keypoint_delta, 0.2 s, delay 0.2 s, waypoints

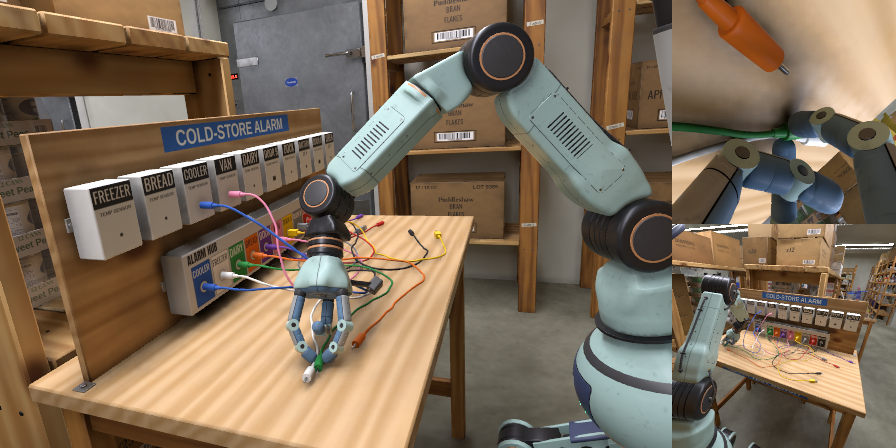R -53 360 595, -10 82 -57, -14 -58 -80, 21, tips 0 28 103, 11 6 144, -12 7 144. Base. Camera 371, -2 26 97, 100 8 0

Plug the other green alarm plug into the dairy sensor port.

R500500500498490486503509514t500500500i484492489m516492489 B500501500
